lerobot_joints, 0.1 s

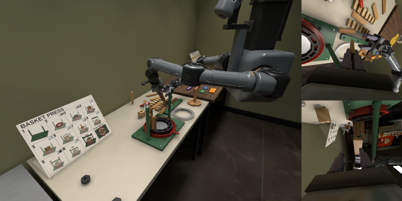R joints 55 75 -91 103 16 37 63, 506 -239 168, 44 89 -6, -90 44 -7, 46. L joints 95 -1 -93 55 -70 35 -44, 530 -135 224, -25 -52 -82, -22 -79 57, 11. Torso joints 348. Base. Camera 516 904 664, 7 -90 -44, -100 -7 -2
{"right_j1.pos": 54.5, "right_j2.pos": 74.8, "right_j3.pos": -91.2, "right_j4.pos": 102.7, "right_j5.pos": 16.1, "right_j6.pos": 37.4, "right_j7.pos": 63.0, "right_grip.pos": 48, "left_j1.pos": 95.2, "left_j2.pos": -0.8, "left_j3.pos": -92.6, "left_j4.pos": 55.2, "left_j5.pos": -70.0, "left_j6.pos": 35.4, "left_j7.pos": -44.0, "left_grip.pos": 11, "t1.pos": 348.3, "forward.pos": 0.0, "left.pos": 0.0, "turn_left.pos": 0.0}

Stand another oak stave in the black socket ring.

{"right_j1.pos": 59.8, "right_j2.pos": 75.7, "right_j3.pos": -91.7, "right_j4.pos": 102.4, "right_j5.pos": 5.2, "right_j6.pos": 33.5, "right_j7.pos": 57.5, "right_grip.pos": 48, "left_j1.pos": 97.4, "left_j2.pos": -0.7, "left_j3.pos": -95.4, "left_j4.pos": 56.7, "left_j5.pos": -70.7, "left_j6.pos": 33.8, "left_j7.pos": -36.4, "left_grip.pos": 0, "t1.pos": 348.8, "forward.pos": 0.0, "left.pos": 0.0, "turn_left.pos": 0.0}
